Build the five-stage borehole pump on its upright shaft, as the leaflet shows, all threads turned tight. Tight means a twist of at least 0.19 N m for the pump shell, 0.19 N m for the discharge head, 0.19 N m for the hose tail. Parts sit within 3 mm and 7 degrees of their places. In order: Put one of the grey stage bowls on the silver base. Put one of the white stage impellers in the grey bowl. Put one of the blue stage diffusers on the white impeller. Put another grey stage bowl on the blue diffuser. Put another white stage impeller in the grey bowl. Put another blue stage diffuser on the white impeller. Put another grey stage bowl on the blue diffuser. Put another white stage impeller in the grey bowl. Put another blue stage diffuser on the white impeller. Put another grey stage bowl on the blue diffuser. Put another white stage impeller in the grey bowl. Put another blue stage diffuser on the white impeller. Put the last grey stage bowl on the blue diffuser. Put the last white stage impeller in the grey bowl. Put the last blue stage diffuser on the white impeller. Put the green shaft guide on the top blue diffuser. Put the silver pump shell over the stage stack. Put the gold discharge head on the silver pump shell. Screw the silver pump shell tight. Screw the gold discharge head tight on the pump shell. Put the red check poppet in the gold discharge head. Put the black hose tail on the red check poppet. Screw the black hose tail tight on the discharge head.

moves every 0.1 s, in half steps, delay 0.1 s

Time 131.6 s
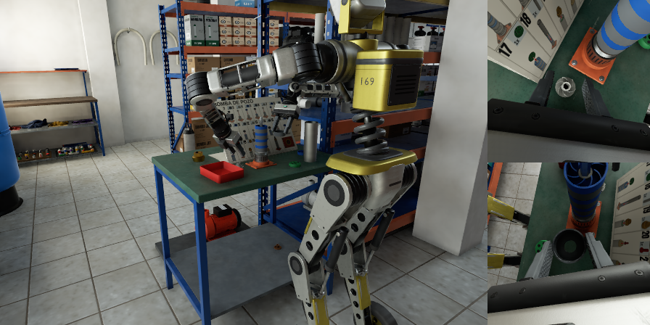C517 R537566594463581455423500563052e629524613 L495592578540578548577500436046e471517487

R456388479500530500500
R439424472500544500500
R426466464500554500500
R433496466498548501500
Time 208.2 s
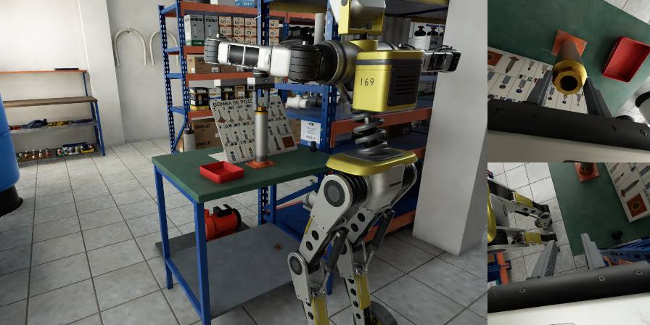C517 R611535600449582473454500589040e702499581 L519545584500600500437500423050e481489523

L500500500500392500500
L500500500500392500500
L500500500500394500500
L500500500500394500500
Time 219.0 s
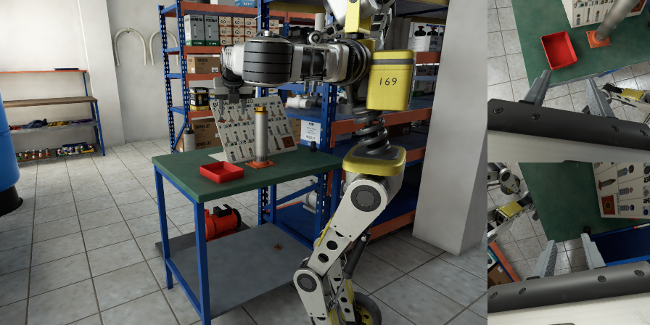C517 R568530609495600497444500583040e635449607 L492537500489577563598500518056e523499394

B500500579
B500500576
B500500571
B500500565
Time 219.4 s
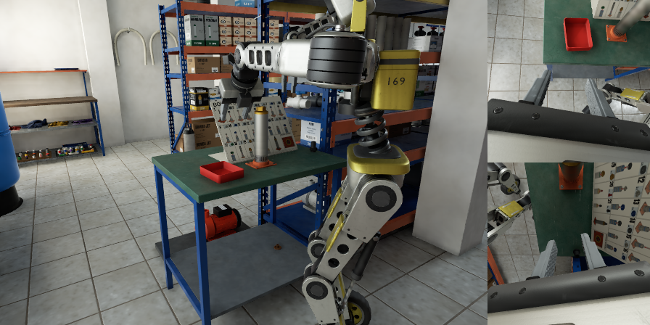C517 R544530599496600495426500568040e610449613 L496537476474577559592500540056e550499381

B500500558
R501500502 B500500550
B500500542
B500500534
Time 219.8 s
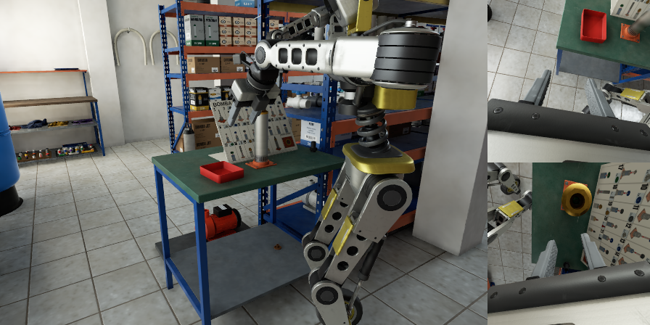C517 R529530589497600495416500554040e594449614 L502537460465577554584500554056e569499375

L499500503 B500500525
B500500515
R501500502
hold
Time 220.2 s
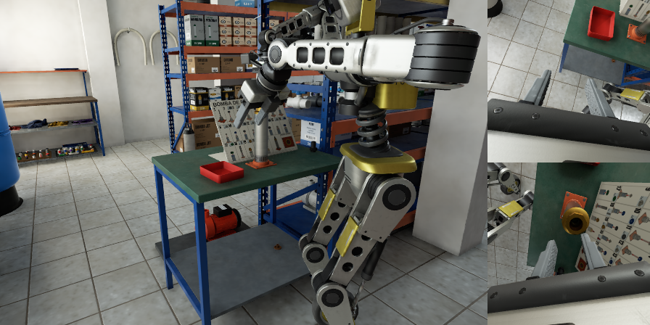C517 R524530585497600495413500549040e588450613 L505537454462577551580500560056e576499374

hold
hold
R499500503500502500494
R493500522500508500500
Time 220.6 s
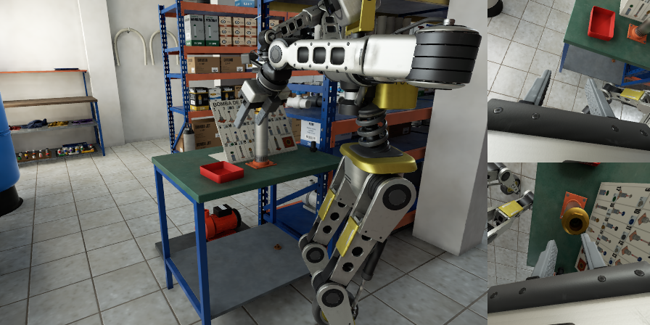C517 R524530585497600495413500549040e588450613 L505537454462577552580500560056e575499374

R485502545500516500500
R474504572500526500500
R466504592500532500500
R467504603500534500500
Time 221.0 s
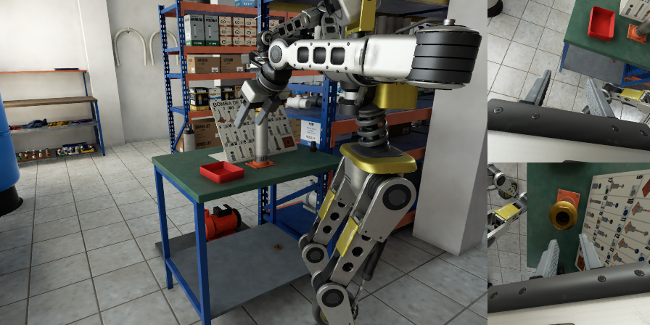C517 R520530596496600495421500561034e588452615 L505537454462577552580500560056e575499374

R469504607500532500500e487510509
R475502608500528500500
R478500608501526502500
R483500609503522501500
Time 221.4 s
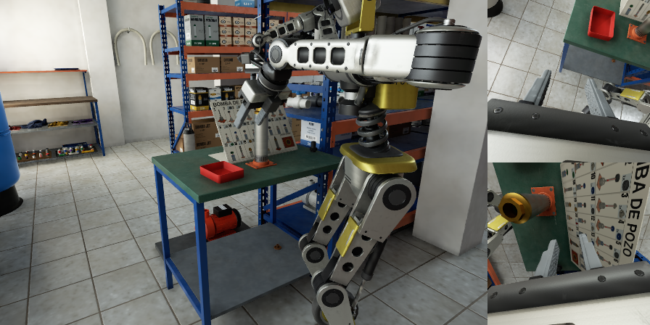C517 R514531619495600495436501577034e585455618 L505537454462577552580500560056e575499374

R489500610502518499500
R495500608500512500500
R502500608
R510500610503498501500
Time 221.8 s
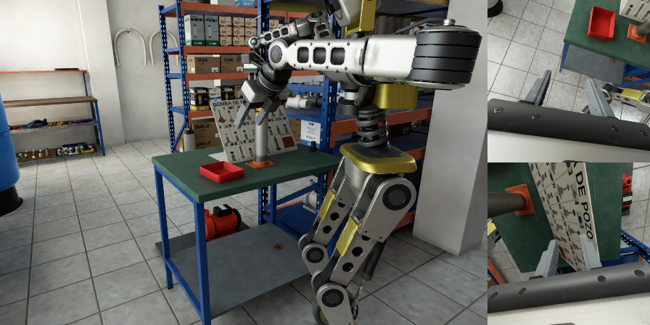C517 R512531642495600495446501584034e582462623 L505537454462577552580500560056e575499374

R518500607503492501500
R530502603502484499500
R541504601502476499500
R552510596503468501500
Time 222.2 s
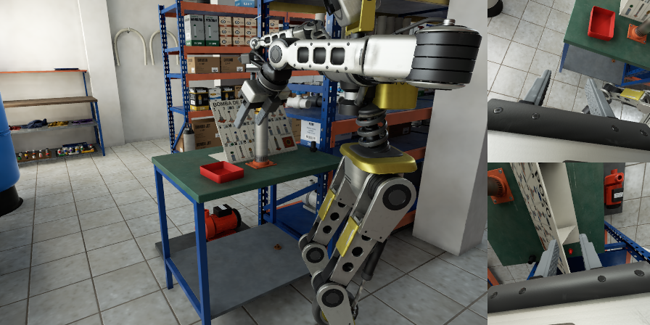C517 R517531665495600496439501579034e579471627 L505537454462577552580500560056e575499374

R559518588503462501500
R564532578502462499500
R562544569502466499500
R550544551502474499500
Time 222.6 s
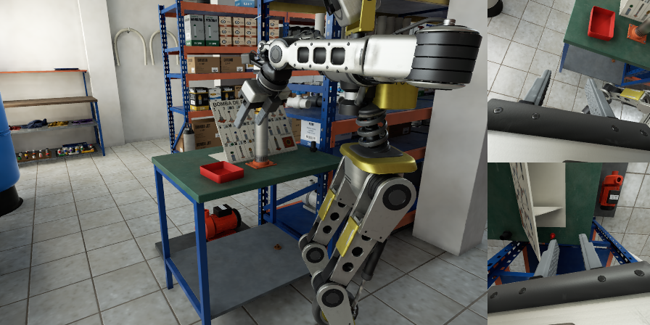C517 R530536683496600495421500561034e578481630 L505537454462577552580500560056e575499374

R533536533502484499500
R515518514502492499500
R503506505
hold
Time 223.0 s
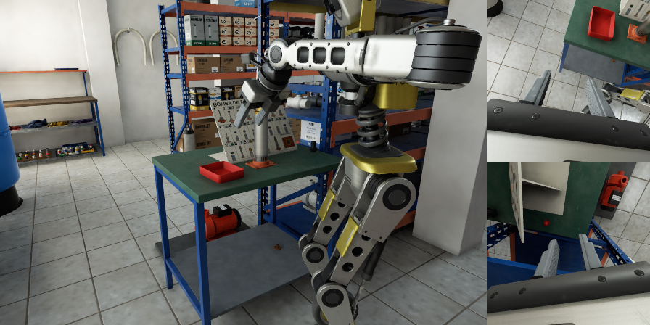C517 R536543689497600495415500552034e577485631 L505537454462577551580500560056e575499374

hold
R509516506500496500500
R518532512500492500500
R523550516500492500500
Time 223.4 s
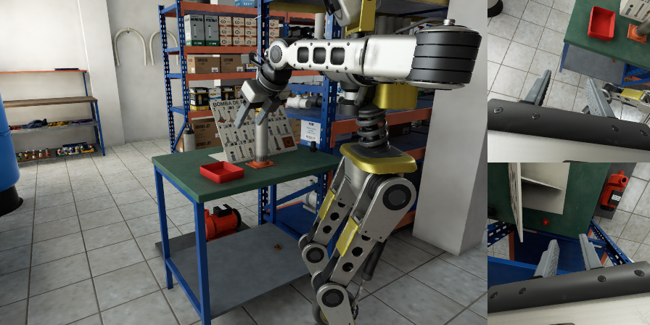C517 R537545690497600495414500551034e577487632 L505537454462577552580500560056e575499374

R525562515500494500500
R524568513500500500500
R520570511500504500500
R517572507500510500500
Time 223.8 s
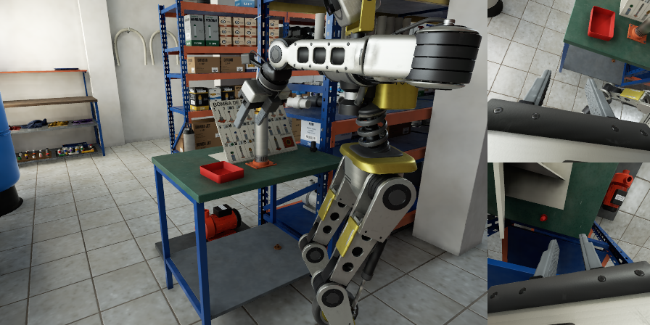C517 R542558693497600495413500549034e578494632 L505537454462577552580500560056e575499374

R517572503500516500500
R517570500502520499500
R518568497502524499500
R518564495500526500500
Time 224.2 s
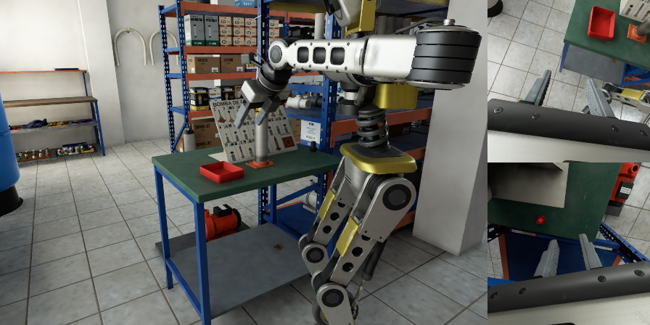C517 R546573693497600496419500559034e578499633 L505537454462577552580500560056e575499374

R520556491500528500500
R526546482500532500500
R532536476500534500500
R531528474500530500500
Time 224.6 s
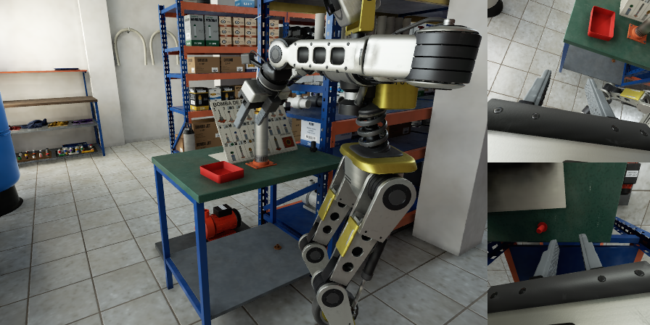C517 R551585690496600496434500575034e578496633 L505537454462577551580500560056e575499374

R523522477499524503500
R511512485499514503500
hold
hold
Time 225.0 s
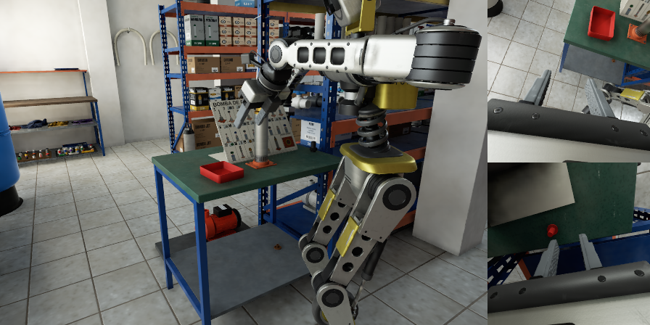C517 R555588686494600497446499584034e579492632 L505537454462577551580500560056e575499374

hold
R504508492500506500500
R511518485498510501500
R513524481497514502500
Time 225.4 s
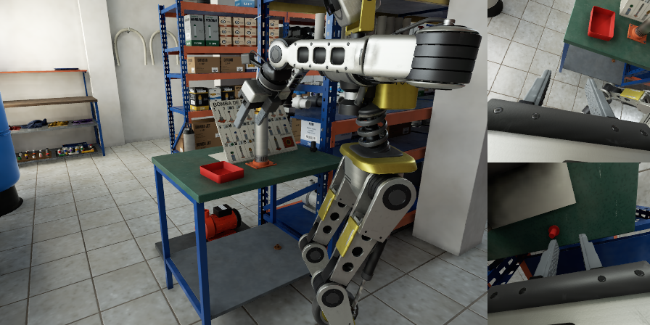C517 R556590685494600497449500586034e579492632 L505537454462577552580500560056e575499374

R511526478498514504500
R510530476498514504500
R510530479499512503500
R507530483499510503500
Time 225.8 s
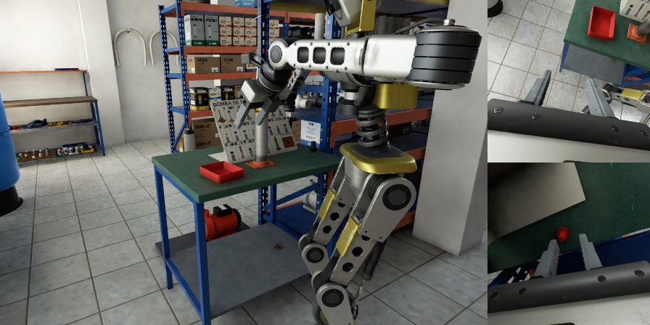C517 R558596680491600496458500591034e579492632 L505537454462577552580500560056e575499374

R505524487499508503500
R503514493498504501500
R501504497
hold
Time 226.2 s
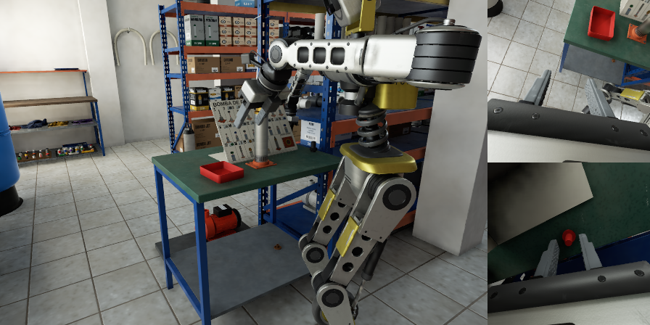C517 R559600678490599496461500592034e580493633 L505537454462577551580500560056e575499374

hold
R500500500500500500475
hold
hold
hold
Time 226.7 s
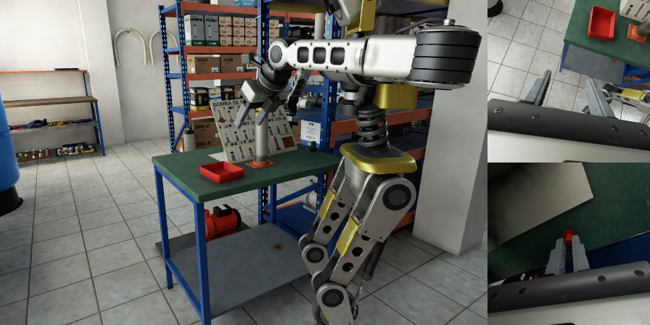C517 R559600678490599496461500592011e580493633 L505537454462577551580500560056e575499374

hold
R500500500500500500497
R501498502
R499488506500498500500
R495476513501492497500
R490466521502488496500
R488464525502484496500
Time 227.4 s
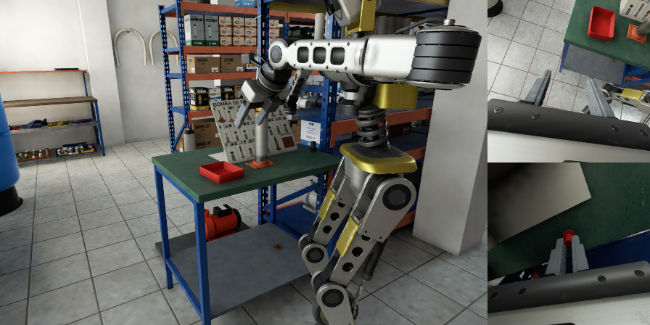C517 R558596680491600496458500591011e579492632 L505537454462577551580500560056e575499374

R486464529502482496500
R483466529502480496500
R484472526502480496500
R483478521503484498500
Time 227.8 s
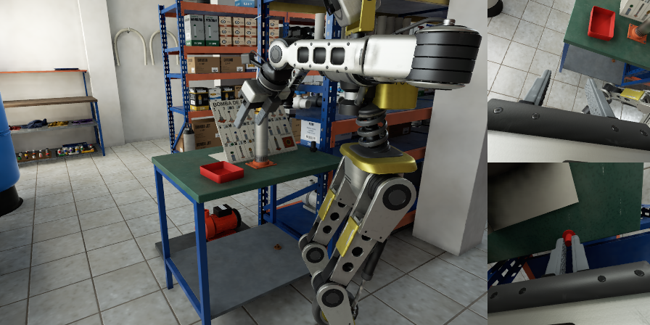C517 R555589686495600496446500584011e579493632 L505537454462577551580500560056e575499374

R489490512502490499500
hold
R500500500
hold
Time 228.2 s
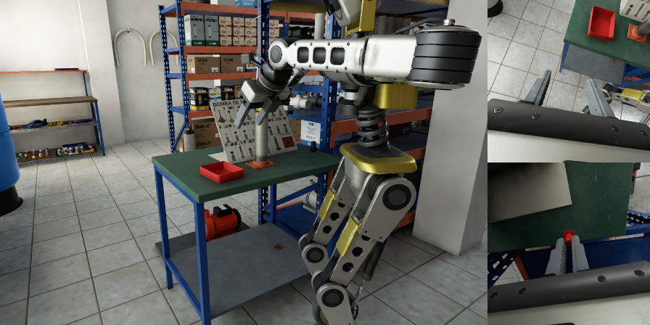C517 R553587688496600497441500581011e579494633 L505537454462577551580500560056e575499374

R498496501500498500500
R489484508500488500500
R479470515500478500500
R473456517500468500500
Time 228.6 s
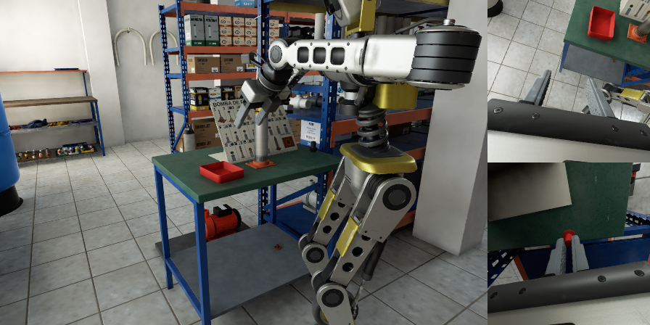C517 R552584689496600497436500577011e578495633 L505537454462577551580500560056e575499374

R473444517500462500500
R476434514500462500500
R480428509500466500500
R478422500498474501500
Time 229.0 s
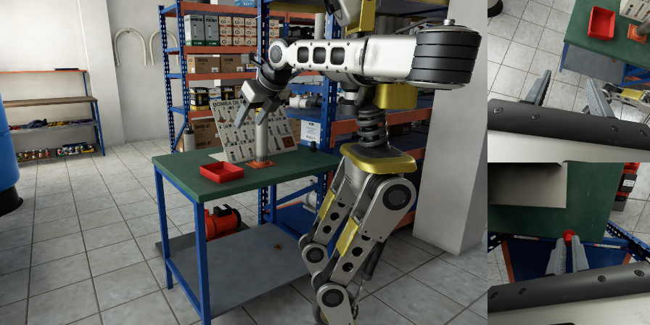C517 R546572692497600496418500558011e578495633 L505537454462577551580500560056e575499374

R477416494498482501500
R474418487497494502500
R468422478497506502500
R464426469496516501500
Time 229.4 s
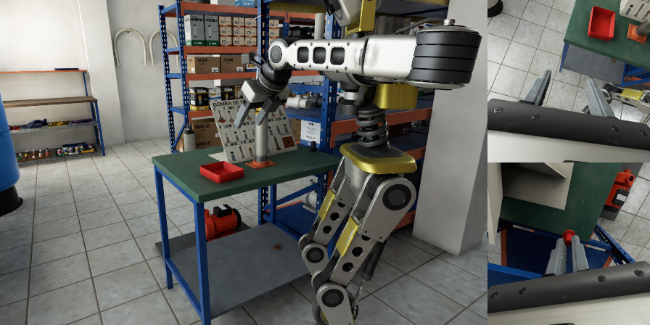C517 R541554691496600494413500549011e578486631 L505537454462577551580500560056e575499374

R462428463498524501500
R459432455500528500500
R459432451502530499500
R456436440502530499500e501428473
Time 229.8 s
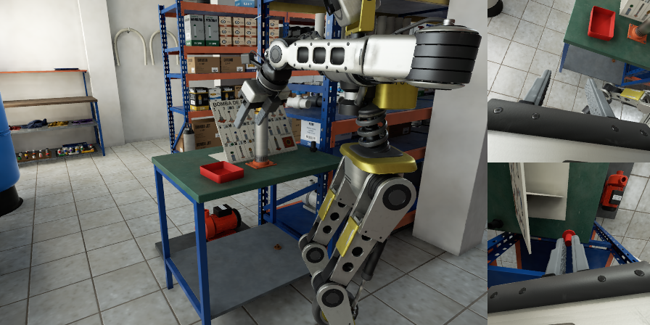C517 R533539682495600494423500564011e579473628 L505537454462577551580500560056e575499374

R458442429502528499500
R465452417500520500500
R469462410498514501500
R475476405
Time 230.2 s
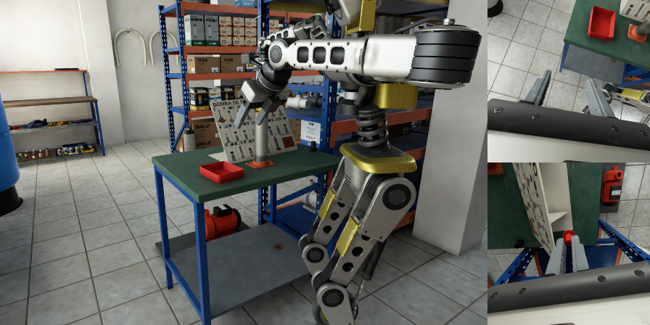C517 R524528666495600496435500576011e581459621 L505537454462577551580500560056e575499374

R479486400497500502500
R484494397495492503500
R489500396496488505500e523470474
R493508395495484503500e527484483
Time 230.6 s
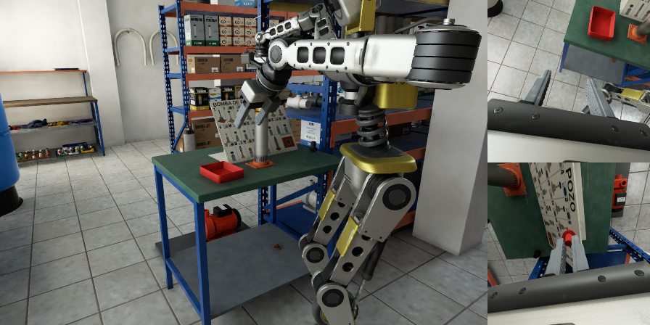C517 R520525645494600494434500575011e586451614 L505537454462577551580500560056e575499374

R495510394495480503500e528498495
R496510396495476503500e528510505
R497512397497472502500e520514511
R500514398498466501500
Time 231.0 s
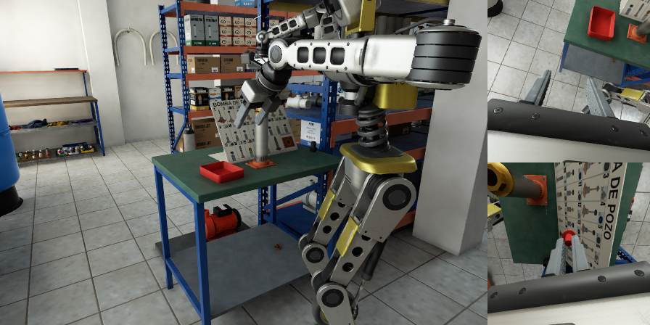C517 R519527623492599491423500564011e591451615 L505537454462577551580500560056e575499374

R501514400500462500500
R500514402499460498500
R499514411499462498500
R500512420500464500500
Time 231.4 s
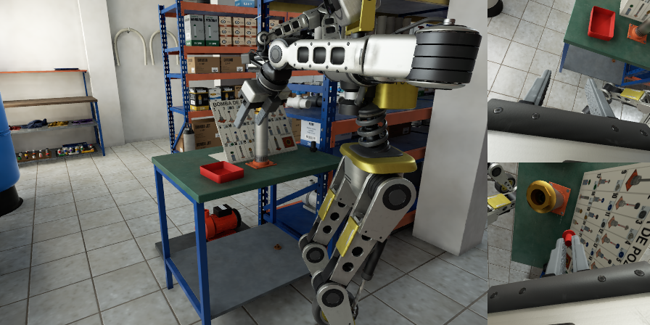C517 R519530601495599489409500540011e589452615 L505537454462577551580500560056e575499374

R500512427500466500500
R499510440500470500500e473498499
R499508452500478500500e476496497
R501504473498488501500e489498498
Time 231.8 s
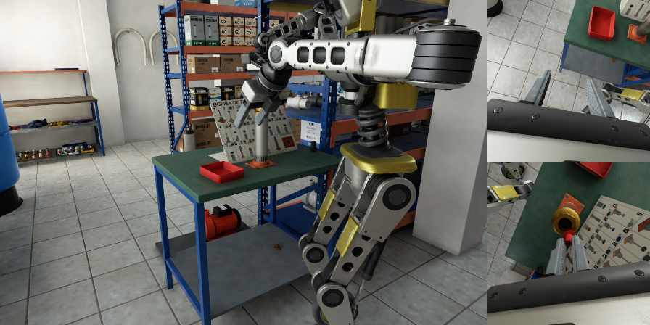C517 R519532587498599490402500518011e583451615 L505537454462577551580500560056e575499374

hold
hold
R498500501499500498500
hold
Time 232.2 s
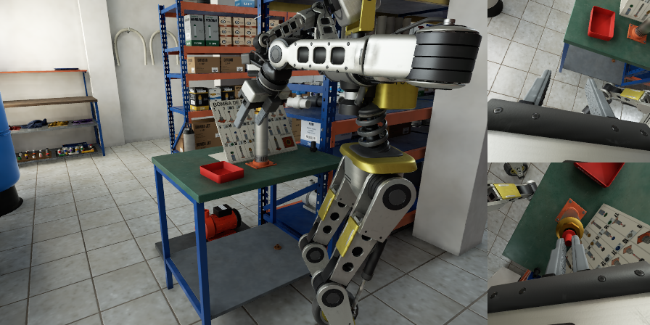C517 R519533585498599489401500515011e583451615 L505537454462577551580500560056e575499374

hold
R501510502
R501520502
R500524500
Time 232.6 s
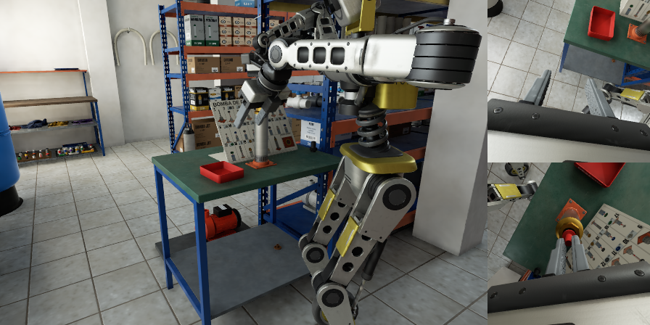C517 R519534585499599488401500515011e582452616 L505537454462577552580500560056e575499374

R500522500
R500522500
R500520500
R500520500
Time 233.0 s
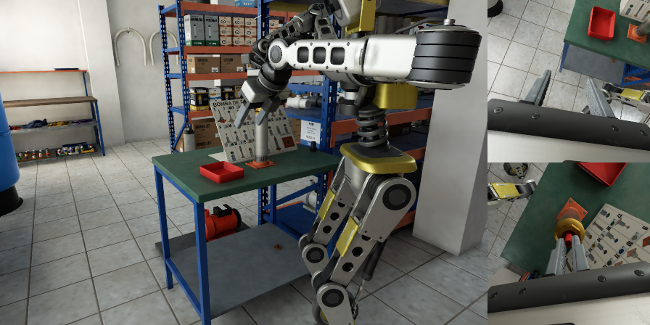C517 R519539585499599488401500515011e580453616 L505537454462577551580500560056e575499374

R500518500
R500512500
hold
hold
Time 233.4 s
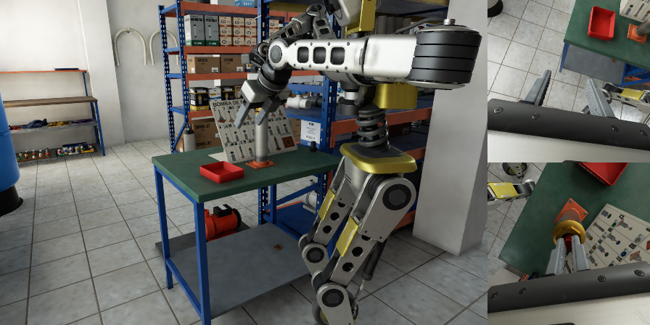C517 R519542585499599488401500515011e578454617 L505537454462577552580500560056e575499374

R500500500
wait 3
R500500500500500500517
hold
hold
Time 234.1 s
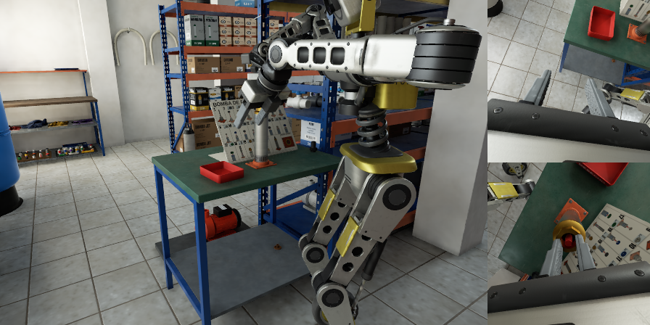C517 R519542585499599488401500515028e578454617 L505537454462577551580500560056e575499374

hold
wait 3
R500488500
R500472500
R508456490501510502500
